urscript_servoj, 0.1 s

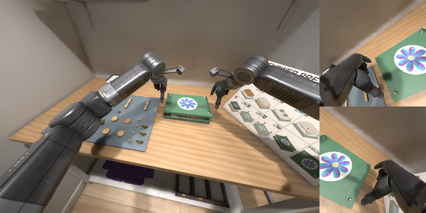R joints 108 52 -86 91 70 -74 52, 626 -285 101, -1 7 -100, 99 -16 -2, 72, tips 16 -13 123, 15 105 124, 6 43 74, -10 41 66, -21 39 59. L joints 95 7 -63 65 51 -82 44, 671 -22 100, -3 -7 -100, -99 16 2, 71, tips 15 12 123, 15 -106 124, 6 -43 74, -10 -40 66, -22 -39 60. Torso joints 167. Base. Head 0 30. Camera 181 -2 434, 76 0 -65, 0 -100 0
servoj([1.8873, 0.9106, -1.4943, 1.5941, 1.2142, -1.2926, 0.9039]) # right
rq_move(64) # right
set_thumb([0.016, -0.013, 0.123]) # right
set_index([0.015, 0.105, 0.124]) # right
set_middle([0.006, 0.043, 0.074]) # right
set_ring([-0.010, 0.041, 0.066]) # right
set_little([-0.021, 0.039, 0.059]) # right
servoj([1.6660, 0.1191, -1.1052, 1.1390, 0.8972, -1.4283, 0.7613]) # left
rq_move(66) # left
set_thumb([0.015, 0.012, 0.123]) # left
set_index([0.015, -0.106, 0.124]) # left
set_middle([0.006, -0.043, 0.074]) # left
set_ring([-0.010, -0.040, 0.066]) # left
set_little([-0.022, -0.039, 0.060]) # left
set_torso([0.167])
set_base([0.000, 0.000, 0.0000])
set_head([0.0012, 0.5165])

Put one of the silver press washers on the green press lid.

servoj([1.8885, 0.8972, -1.4945, 1.6300, 1.2005, -1.3121, 0.9399]) # right
rq_move(105) # right
set_thumb([0.015, -0.003, 0.124]) # right
set_index([0.014, 0.089, 0.124]) # right
set_middle([0.006, 0.043, 0.075]) # right
servoj([1.6571, 0.1501, -1.0948, 1.1647, 0.9140, -1.4254, 0.7265]) # left
rq_move(108) # left
set_thumb([0.015, -0.002, 0.125]) # left
set_index([0.015, -0.097, 0.126]) # left
set_middle([0.006, -0.043, 0.075]) # left
set_little([-0.021, -0.039, 0.059]) # left
set_base([0.000, 0.000, -0.0004])
